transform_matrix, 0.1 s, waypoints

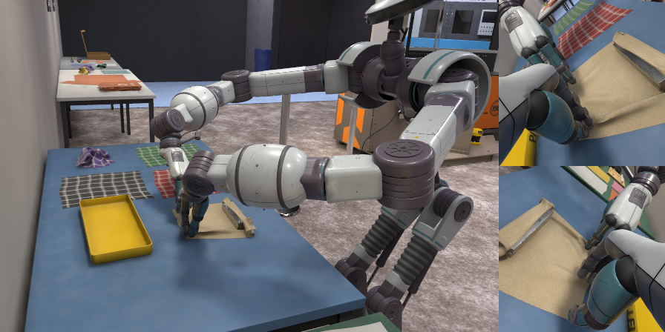R 775 -84 889, 4 2 -100, 1 100 2, 50, tips 21 22 153, 30 93 155, 6 93 154. L 778 60 872, 7 -7 -100, 0 100 -7, 0, tips 19 -50 154, 31 -61 155, 7 -62 155. Base. Camera 1045 1104 1433, -36 -87 -33, -93 37 4
right matrix: -0.999 0.008 0.036 0.775 0.009 1.000 0.024 -0.084 -0.036 0.024 -0.999 0.889; gripper: 0.050; thumb: 0.021 0.022 0.153; index: 0.030 0.093 0.155; middle: 0.006 0.093 0.154
left matrix: -0.998 -0.001 0.067 0.778 -0.006 0.997 -0.073 0.060 -0.067 -0.074 -0.995 0.872; gripper: 0.000; thumb: 0.019 -0.050 0.154; index: 0.031 -0.061 0.155; middle: 0.007 -0.062 0.155
base: 0.000 0.000 0.000

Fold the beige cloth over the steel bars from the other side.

right matrix: -0.999 0.007 0.037 0.775 0.008 1.000 0.026 -0.084 -0.036 0.026 -0.999 0.887; gripper: 0.051
left matrix: -0.998 0.001 0.068 0.779 -0.005 0.997 -0.078 0.061 -0.068 -0.078 -0.995 0.868; thumb: 0.026 -0.084 0.138; index: 0.028 -0.040 0.145; middle: 0.007 -0.050 0.149
